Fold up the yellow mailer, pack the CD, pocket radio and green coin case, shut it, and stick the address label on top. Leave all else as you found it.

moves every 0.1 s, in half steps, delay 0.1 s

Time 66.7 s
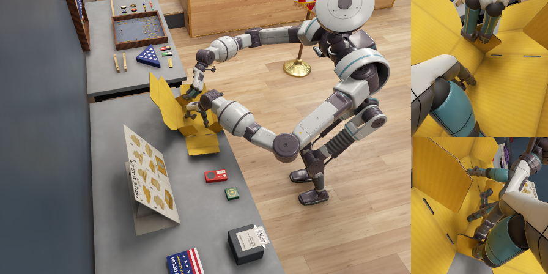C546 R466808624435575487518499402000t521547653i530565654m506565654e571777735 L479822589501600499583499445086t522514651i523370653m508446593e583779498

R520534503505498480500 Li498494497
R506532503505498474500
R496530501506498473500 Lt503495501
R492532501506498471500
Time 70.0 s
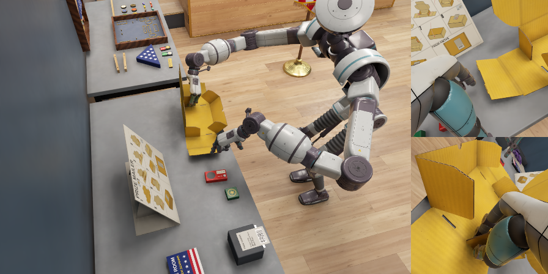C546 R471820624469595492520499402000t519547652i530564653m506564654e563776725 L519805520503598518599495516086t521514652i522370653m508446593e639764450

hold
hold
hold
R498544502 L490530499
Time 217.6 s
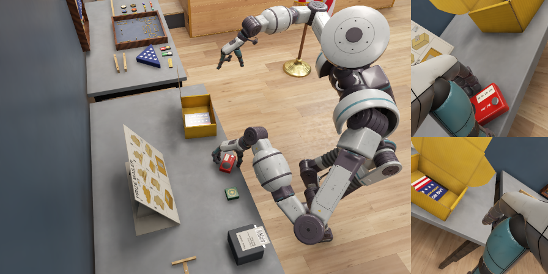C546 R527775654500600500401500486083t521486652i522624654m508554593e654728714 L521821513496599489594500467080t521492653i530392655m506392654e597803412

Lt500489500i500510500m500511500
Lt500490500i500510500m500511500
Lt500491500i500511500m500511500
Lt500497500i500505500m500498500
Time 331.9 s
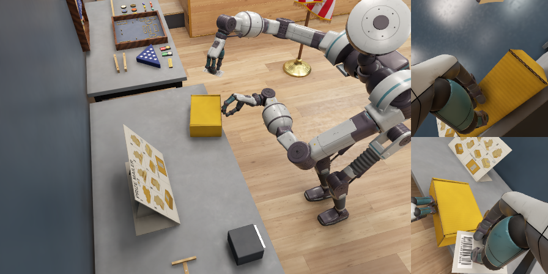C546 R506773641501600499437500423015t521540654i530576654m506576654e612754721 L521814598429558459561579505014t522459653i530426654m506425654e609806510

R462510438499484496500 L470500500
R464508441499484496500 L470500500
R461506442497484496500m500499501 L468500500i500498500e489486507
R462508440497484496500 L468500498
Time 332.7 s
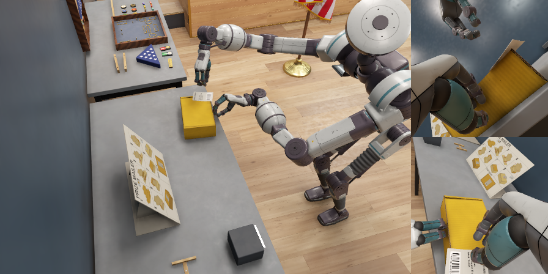C546 R491776617508600497456501410014t521540654i530576654m506575655e586766696 L508815597429558459561579505014t522459653i530425654m506425654e607803513

R462508440499484496500 L480500499
R462510440497486496500 L492500499
R462508440497486496500
R465508443498486498500
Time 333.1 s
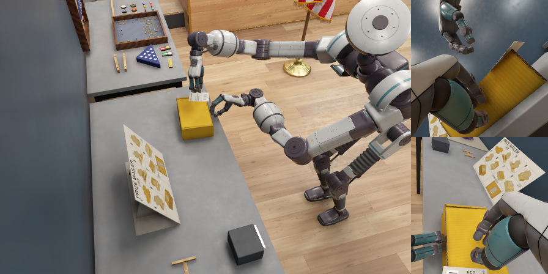C546 R483778605512599496466500406015t521540654i530576654m506576654e576766681 L505815597429558459561579505015t522459653i530424655m506425654e606802514

R477504463500490500500
hold
Li500499500
R502500502500500500500 Li499500500
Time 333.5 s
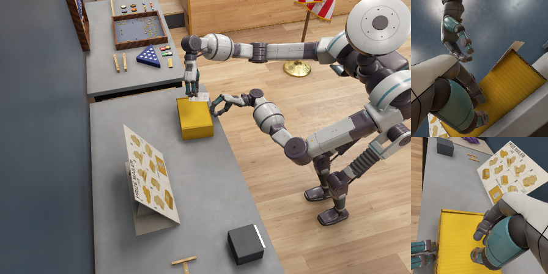C546 R479779599513599496471500404015t521540654i530576654m506576654e570765672 L505815597429558460561579505015t522459653i530424655m506425654e606802514

Li500501500
hold
hold
hold
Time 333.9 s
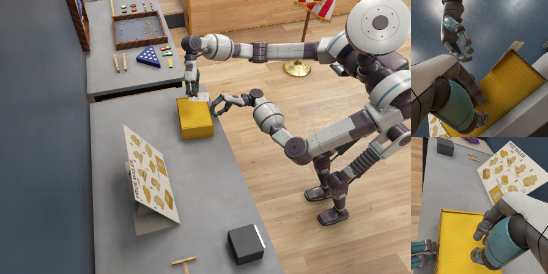C546 R480779599513599496472500404015t521540654i530576654m506576654e570765672 L505815597429558460561579505015t522459653i530425655m506425654e606802514

L498500500
hold
hold
hold
R474500515 L525488507502502502500t500504500i500495500m500496500e499498494
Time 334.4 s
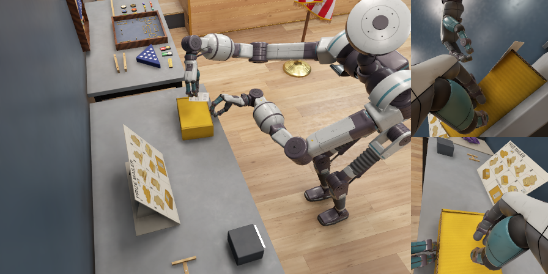C546 R480779599513599496471500404015t521540654i530576654m506576654e570765672 L505815597429558460561579505014t522459653i530425655m506425654e606802514

R448500529500498500500 L544478518503506504500t500505500i500493499m500495500e502500486
R432500537 L539470538507518509500i500495500e500500482
R435502536500496500500 L513474550512530514500i500498500e499498480
R432502537 L496474558516536518500m500499500e495492477
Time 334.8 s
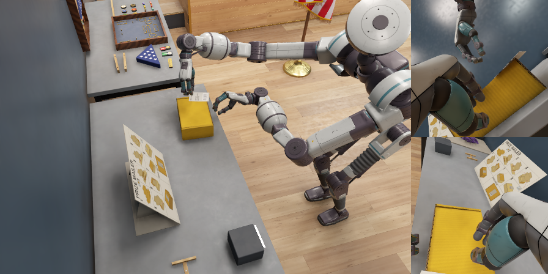C546 R472778604514599496472500404015t521540654i530576654m506576654e567761667 L511811601425556465559581504024t521464653i530419654m506420654e606802512

R435500534 L488476559516540518500e495488477
R459500523 L486478559517540521500e493486479
R483498508 L487480555516538518500e492484481
L493488537511526512500
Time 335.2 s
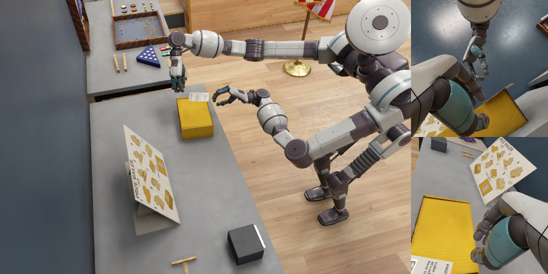C546 R460778610514599495474499404015t521540654i530576654m506576654e561752658 L509805614413549491549587499025t522464653i530419654m506419654e605800508

R500498500
L500500502502504502500
hold
hold
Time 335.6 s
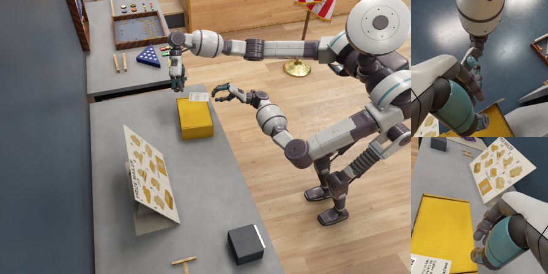C546 R460779610514599496473500404015t521540654i530576654m506576654e561752658 L508804619410544503544590498025t522464653i530419654m506419654e604799506

L488500500
L476500501
L467500502
L467500502
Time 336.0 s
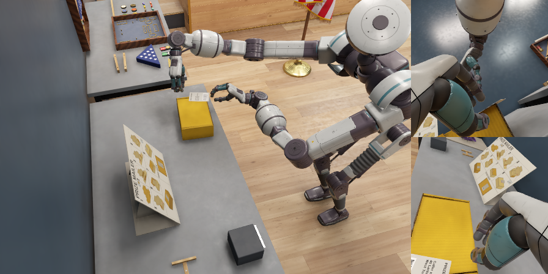C546 R460779610514599496473500404015t521540654i530576654m506576654e561752658 L506803619410544504544590498025t522464653i530419654m506419654e604798507

L469500502e491488509
L472500500e491486509
L482500500
hold
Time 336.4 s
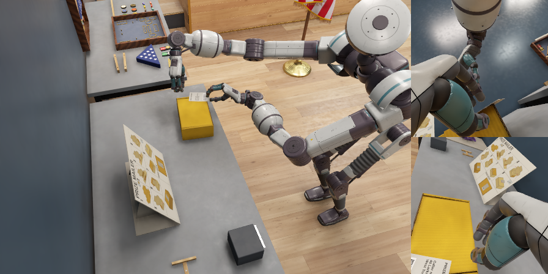C546 R460779610514599496473500404015t521540654i530576654m506576654e561752658 L499804620410544503544590498025t522464653i530419654m506419654e602796509

hold
hold
hold
Lt500497500i500503500m500503500
Lt500496500i500504500m500504500
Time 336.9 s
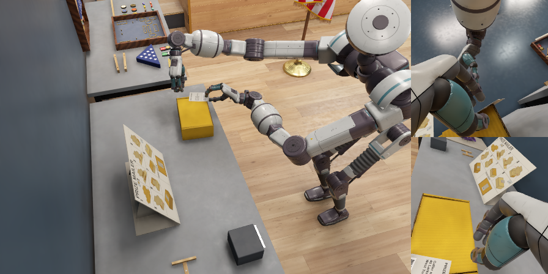C546 R460779610514599496473500404015t521540654i530576654m506576654e561752658 L498804620410544503544590498025t522464653i530419654m506420654e602796509

Lt500496500i500504500m500504500
Lt500496500i500505500m500504500
Lt500497500i500505500m500504500
Lt500497500i500505500m500505500
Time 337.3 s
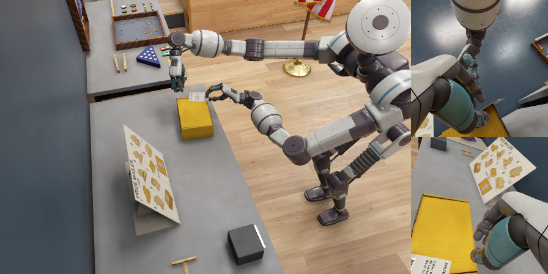C546 R460779610514599496473500404015t521540654i530576654m506576654e561752658 L498804620410544503544590498014t522459653i530425655m506425654e602796509

Lt500496500i500505500m500505500
Li500505500m500505500
Lt499496500i500505500m500505500
Lt499496500i500505500m500505500
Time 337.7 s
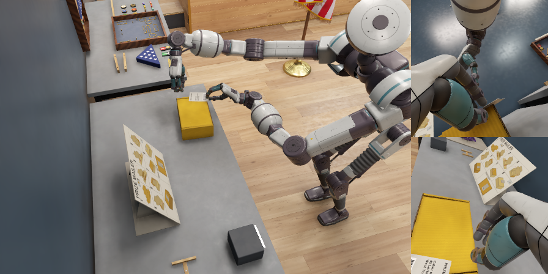C546 R460779610514599496473500404015t521540654i530576654m506576654e561752658 L498804620410544503544590498004t522455653i530431655m506431654e602796509

Lt500496500i500504500
Lt500495500i500501500m500501500
Lt500497499i500503499m500501499
Lt501493497i500507497m500503498
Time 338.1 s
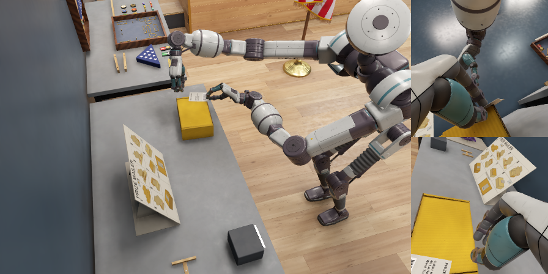C546 R460779610514599496473500404015t521540654i530576654m506576654e561752658 L499803620410544504544590498000t521453654i530433656m506434655e602796509

Lt501489496i499510496m500504498
Lt501488496m500504498
hold
L500500500i500509497
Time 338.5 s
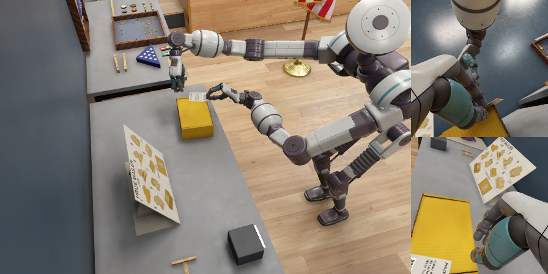C546 R460779610514599496473500404015t521540654i530576654m506576654e561752658 L498803620410544504544590498000t521452653i529434655m506435654e602796509

hold
hold
hold
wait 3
L500488500
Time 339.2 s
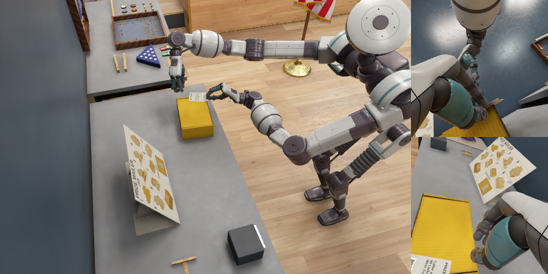C546 R460779610514599496473500404015t521540654i530576654m506576654e561752658 L498803620410544504544590498000t521452653i530434655m506435654e602796509

L498474502
L496462501
L498462502e488484496
L498462500e489482494
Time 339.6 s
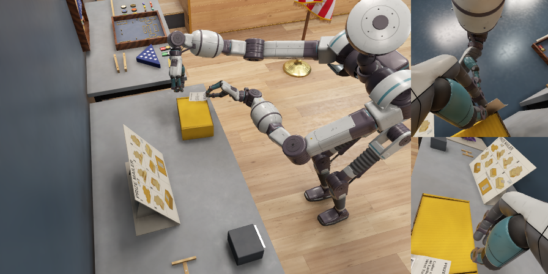C546 R460779610514599496473500404015t521540654i530576654m506576654e561752658 L498798620410544503544590498000t521451653i530435655m506436654e601795509

L498466500e490484497
L498476500e494490497
hold
hold
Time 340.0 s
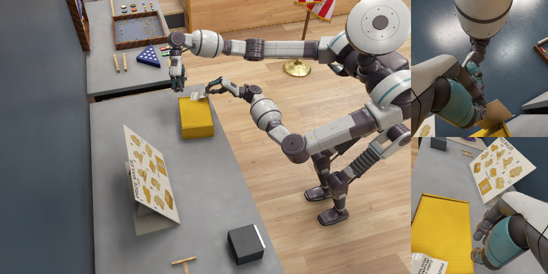C546 R460779610514599496473500404015t521540654i530576654m506576654e561752658 L497793620410544504544590498000t521451653i530435655m506435654e600792508

Lt500492497i500506497m500502499
Lt500494498i500505498m500502500
L496494499
L490480501500500498500
